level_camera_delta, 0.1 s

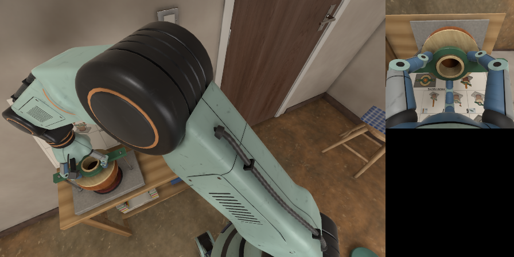R -329 541 245, 0 100 0, -100 0 8, 75, tips 0 -45 146, 39 22 146, -41 23 146. Base. Camera 706, 0 82 58, 100 0 0

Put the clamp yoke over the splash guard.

R500504500500500500485t500514497i482490496m520489496 B500500500
